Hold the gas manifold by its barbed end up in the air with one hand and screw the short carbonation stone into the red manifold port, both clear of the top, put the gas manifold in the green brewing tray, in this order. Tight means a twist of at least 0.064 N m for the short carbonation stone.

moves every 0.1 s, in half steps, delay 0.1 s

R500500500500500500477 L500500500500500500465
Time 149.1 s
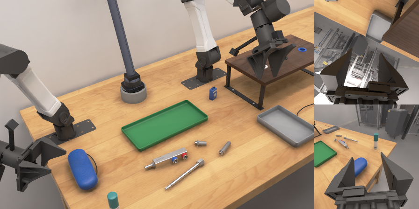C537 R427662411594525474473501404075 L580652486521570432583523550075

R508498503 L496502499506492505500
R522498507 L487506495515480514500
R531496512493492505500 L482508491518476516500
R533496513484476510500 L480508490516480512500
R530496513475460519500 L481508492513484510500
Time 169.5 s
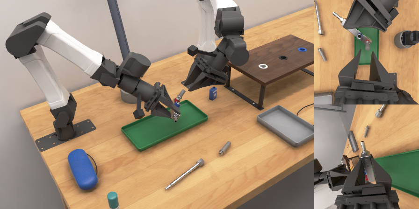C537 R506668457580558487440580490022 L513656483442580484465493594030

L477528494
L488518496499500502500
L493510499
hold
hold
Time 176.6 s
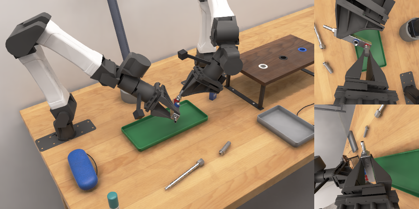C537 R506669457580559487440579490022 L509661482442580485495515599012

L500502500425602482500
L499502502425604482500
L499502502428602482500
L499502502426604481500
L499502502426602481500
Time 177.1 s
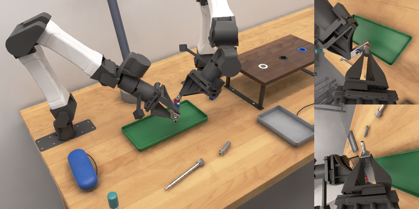C537 R506669457580559487440579490022 L509661482441579484567559546012

L499502502426602481500
L500502503428602479500
L500502503426604478500
L501504506426602478500
L501504506426602478500
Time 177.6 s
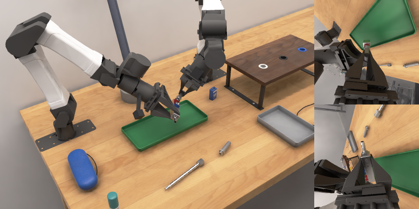C537 R506669457580559487440579490022 L509661481440579484573545448012

L501504506426602478500
L501504506426602478500
L503504505426602478500
L503504505426600478500
L502506504426600478500
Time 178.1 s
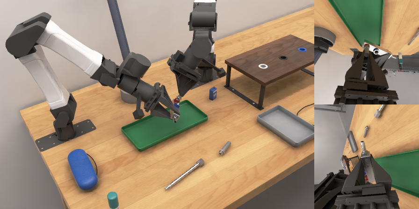C537 R506669457580559487440579490022 L508660481440578485507486401012

L502506504439580480500
L502506504467546487500
hold
L503506502498504496500
hold
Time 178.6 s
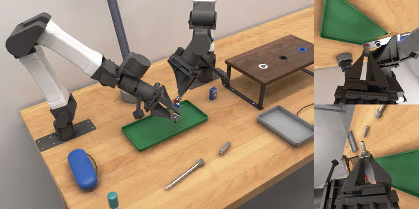C537 R506669457580559487440579490022 L508660481440579485456452424012

hold
L503506502500500497515
hold
hold
hold
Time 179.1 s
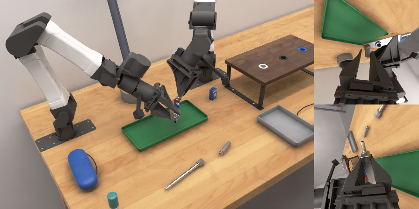C537 R506669457580559487440579490022 L508661482441579485455452424027

L503502500514482501500
L503502500541446509500
L501500498563416516500
L501500498572402518500
L500500500575400518500
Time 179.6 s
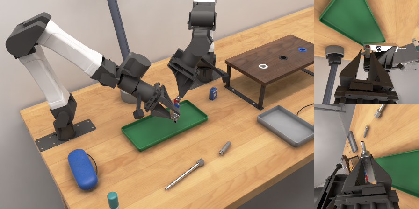C537 R506669457580559487440579490022 L509661482441579485490474404027

L500500500576398519500
L501498498576398519500
L503498500576398519500
L500498500576398519500
L500498500576396519500
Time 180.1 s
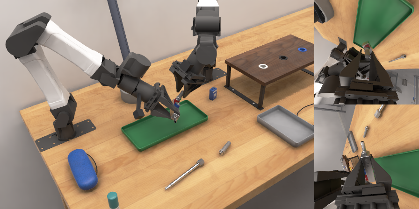C537 R506669457580559487440579490022 L509661482441580485564534431027

L500498500575398521500
L500498500575398521500
L502498501577398522500
L500500503578398520500
L499500502578398520500
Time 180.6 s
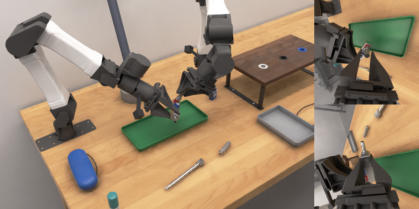C537 R506669457580559487440579490022 L509661482441579485575561526027

L496500502576398519500
L497498500575398521500
L499496502574396519500
L500496500574396519500
L498496499574398519500
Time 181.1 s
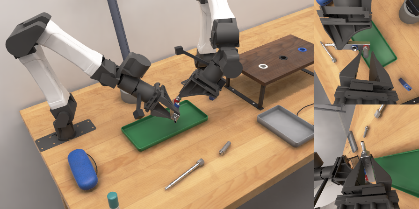C537 R506669457580559487440579490022 L509661482441580485511526596027

L500498497560418517500
L503500500535452510500
hold
hold
L499500502500500500473
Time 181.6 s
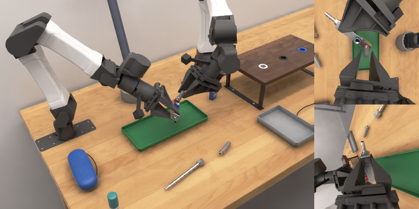C537 R506669457580559487440579490022 L509660482441580485466493594027

hold
hold
hold
L499498502485518496500
L500498503459554491500
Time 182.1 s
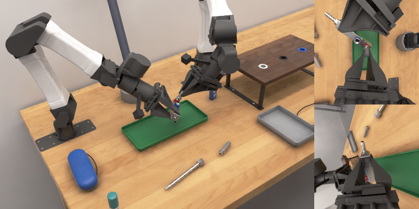C537 R505669457580559487440579490022 L509661482441580485467493594012

L500500503438586485500
L499500502427602483500
L499500502425604482500
L502500501425602482500
L502500501425602482500
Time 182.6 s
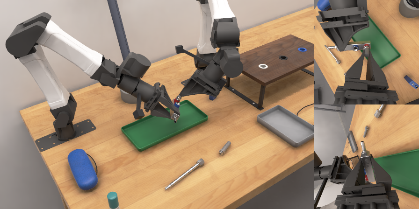C537 R506669457580559487440579490022 L509661482442580484543547577012

L502500501428602482500
L502500501428602482500
L502502501428602482500
L502502501426602481500
L502504501426602481500
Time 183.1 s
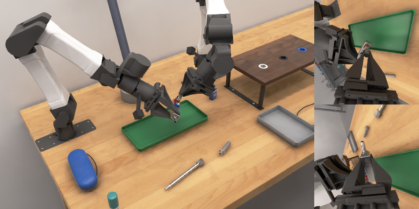C537 R506669457580559487440579490022 L509661481441579484580560496012

L500504503428602479500
L500502503426602478500
L502502504426602478500
L501504506426602478500
L501504506426602478500
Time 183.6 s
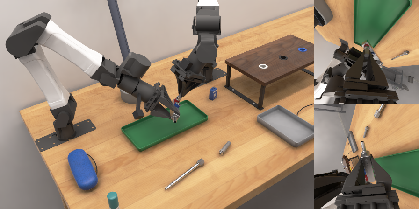C537 R505669457580559487440579490022 L509661481440579485546518413012

L501504506426602478500
L501504506426602478500
L501504506426600478500
L501504506441580482500
L501504506467546487500
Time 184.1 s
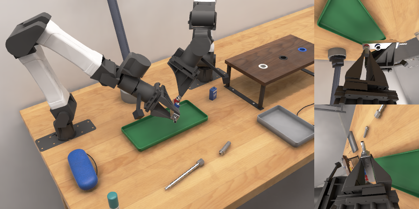C537 R506669457580559487440579490022 L508660481440578485467458415012

L499504504488518493500
hold
hold
L502504504500502497515
hold
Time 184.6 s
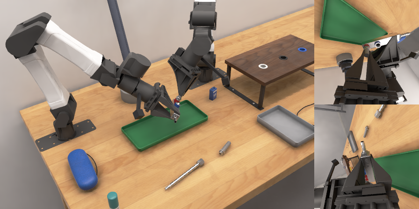C537 R506669457580559487440579490022 L508660481440579485456452424013

hold
hold
L503504502514480501500
L503504502542446508500
L503502500563416514500
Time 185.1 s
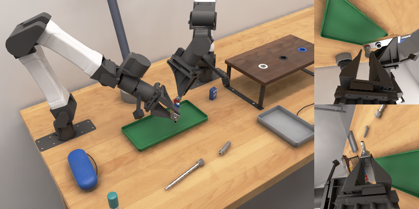C537 R506669457580559487440579490022 L508661482441579485468460414027

L502500497573404517500
L501500498575400518500
L500500500576398519500
L503500500575398518500
L503498500576398519500
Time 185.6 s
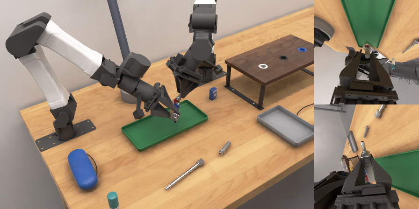C537 R506669457580559487440579490022 L509661482441579485539512409027

L500498500575398521500
L500498500575398521500
L500498500576398519500
L500498497576398519500
L498498499575398521500
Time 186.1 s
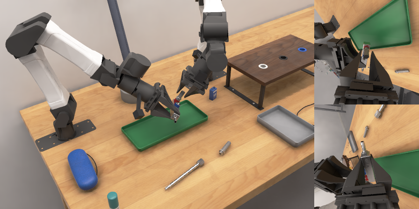C537 R506669457580559487440579490022 L509661482441580485581557486027

L499498502575398521500
L499500502576398519500
L499498502576398519500
L499496502575398521500
L500496500574396519500
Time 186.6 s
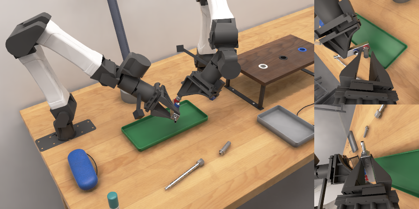C537 R506669457580559487440579490022 L509661482441580486543546578027

L498498499574398519500
L498498499575396521500
L500500500562416515500
L502500501534452509500
hold
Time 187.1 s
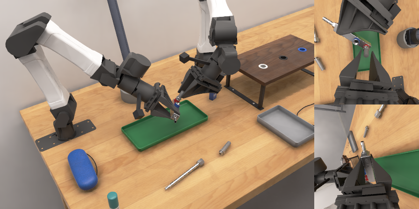C537 R506669457580559487440579490022 L509661482441579485469495595027

hold
L499500502500500500473
hold
hold
hold
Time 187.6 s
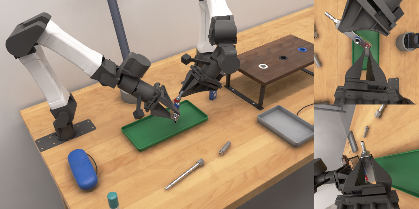C537 R506669457580559487440579490022 L509661482441579485466493594012

L500498500485520496500
L500498500460554489500
L497498500438586485500
L499500502427600483500
L500500500425602482500
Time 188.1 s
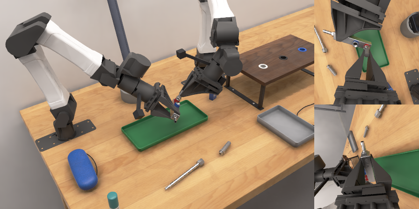C537 R506669457580559487440579490022 L509661482442580485503521598012

L502500501425602482500
L502500501425604482500
L502500501425604482500
L500500500425604482500
L500500500426602481500
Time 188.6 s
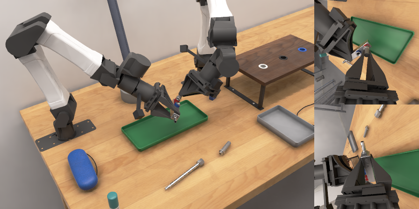C537 R506669457580559487440579490022 L509661482441579484571560537012

L502500501426604481500
L500502503426602481500
L500502503425604479500
L502502504428602479500
L502502504426602478500
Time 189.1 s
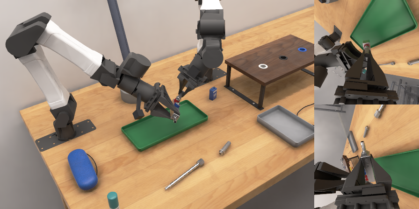C537 R505669457580559487440579490022 L509661481440579484568540439012

L502502504425602479500
L502502504425602479500
L502502504426600478500
L502502504426600478500
L502502504423602478500
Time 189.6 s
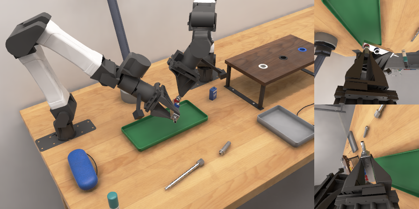C537 R505669457580559487440579490022 L508661481440579485499480402012

L502502504438582482500
L502504504464548487500
L500504503
hold
hold
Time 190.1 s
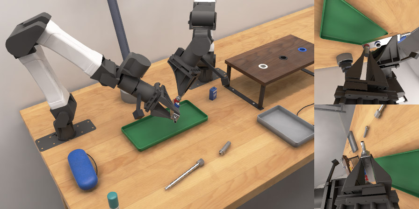C537 R506669457580559487440579490022 L508661481440579485455452425012

L503504502500500497515
hold
hold
hold
L502502501513482503500
L503502500541446509500
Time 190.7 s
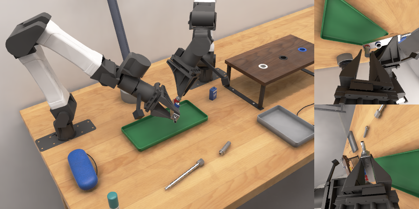C537 R506669457580559487440579490022 L508661481441579485455452424027

L504500498563416514500
L502500497573402517500
L501500498575400518500
L500500500575400518500
L503500500576396519500
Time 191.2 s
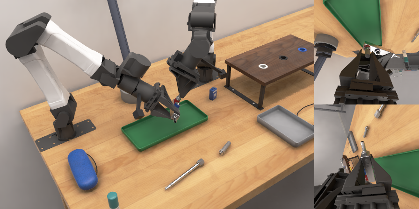C537 R506669457580559487440579490022 L509661481441579486514493401027

L502500501576396519500
L500500500575398521500
L500498500575398521500
L500496500575400521500
L500496500576398519500
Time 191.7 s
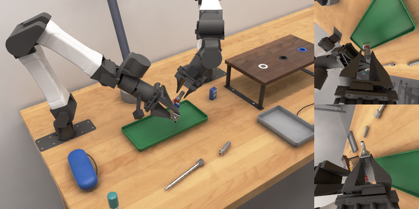C537 R506669457580559487440579490022 L509662482441579485576548457027

L498496499576398519500
L499498502576398519500
L499500502575398521500
L499500502578396520500
L499496502575398521500
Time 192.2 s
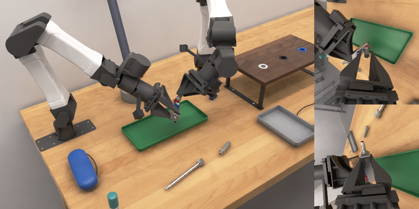C537 R506669457580559487440579490022 L509661482441580485556553564027

L498496499574398519500
L500496500574398519500
L499498502574398519500
L500498500559418516500
L500500500534452509500
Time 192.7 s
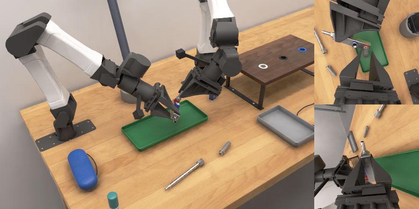C537 R506669457580559487440579490022 L508661482441580485486508599027

L501500498
hold
L499500502500500500473
hold
hold
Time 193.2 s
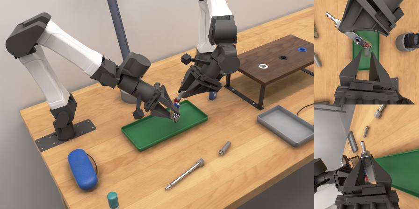C537 R506669457580559487440579490022 L509661482441580485466492594025

hold
L499500502485520496500
L500500503459556491500
L499500502437586484500
L499502502425600482500
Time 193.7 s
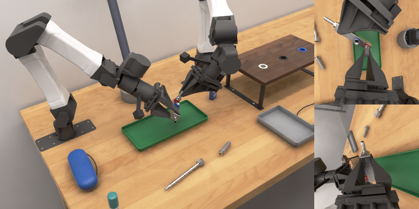C537 R506669457580559487440579490022 L509661482441580485478503598012

L500502500425602482500
L500502500424604481500
L500502500425604482500
L500502500426602481500
L500502500426602481500
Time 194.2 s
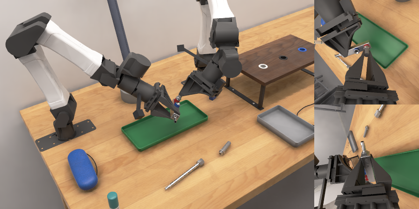C537 R506669457580559487440579490022 L509661482441579484556554563012

L500502500426604481500
L499502502426602481500
L499502502426602481500
L499504504428602479500
L499504504426604478500
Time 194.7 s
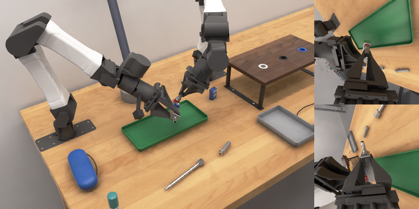C537 R505669457580559487440579490022 L509661481440579484578553466012

L499504504426602478500
L499504504426602478500
L499504504426602478500
L499504504426602478500
L499504504426600478500
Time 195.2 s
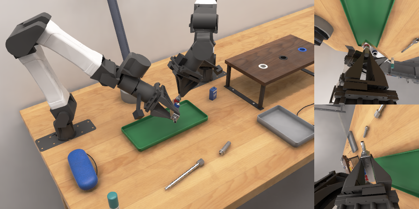C537 R505669457580559487440579490022 L508661481440578485523498403012

L499504504426600478500
L499504504441582482500
L500504503466548489500
L500506503
hold
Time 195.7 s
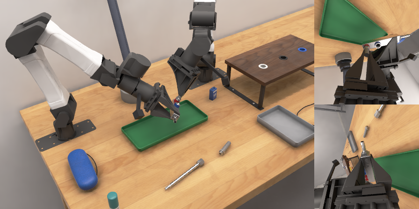C537 R505669457580559487440579490022 L508661481440579485457453423012

hold
L502506504500500497516
hold
hold
hold
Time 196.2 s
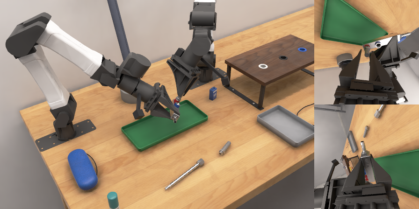C537 R505669457580559487440579490022 L508661481441579485455452425028

L502504501516482502500
L502504501541446509500
L501502498565416515500
L500500497573402517500
L500498497575400518500
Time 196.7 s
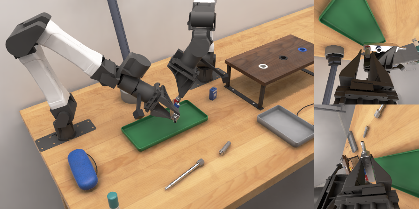C537 R505669457580559487440579490022 L509662481441579485498480402028

L500498500576400519500
L503498500576398519500
L503500500576398519500
L502500501576398519500
L502498501576398519500
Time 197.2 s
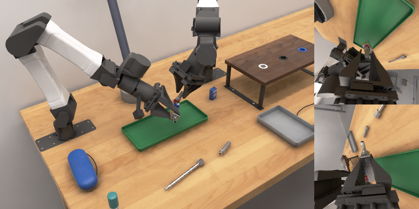C537 R505669457580559487440579490022 L509662482441579485564535431028

L500496500575398518500
L500496500575398521500
L500496500575398521500
L500500503575398521500
L499502502578398520500
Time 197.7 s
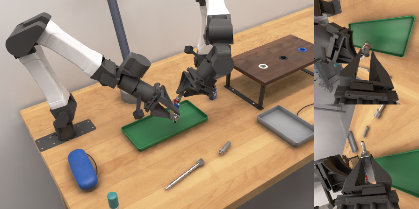C537 R505669457580559487440579490022 L509661482441579485571560536028

L499500502578398520500
L500498500574398519500
L500496500572398518500
L497496500574398519500
L497496500575398521500
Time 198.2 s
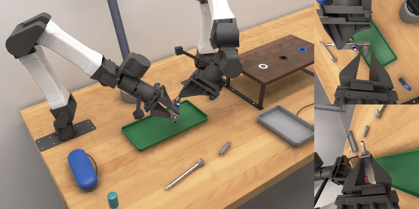C537 R505669457580559487440579490022 L509661482442580485511526596028

L498498499560418517500
L503500500534452509500
L501500498512482504500
L500500500502496501500
L499498502500500500472
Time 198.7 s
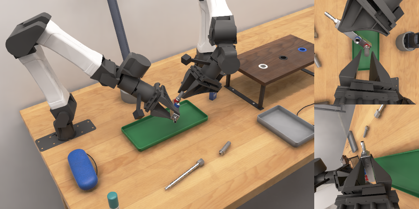C537 R505669457580559487440579490022 L509661482441580485466492594028

hold
hold
hold
L500498500484520498500
L500498500459554491500
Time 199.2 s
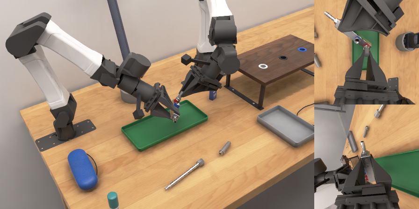C537 R505669457580559487440579490022 L509661482441580485467493594012

L499500502437586484500
L498500503427600483500
L500500503427602483500
L499500502425604482500
L499502502425604482500
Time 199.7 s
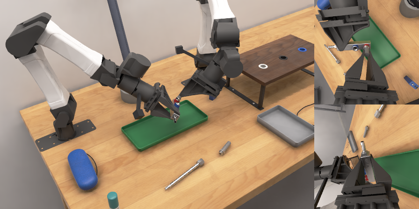C537 R505669457580559487440579490022 L509661482442580484535542584012

L499502502427604483500
L499502502428604482500
L500502503428602482500
L500502503426602481500
L500502503426604481500
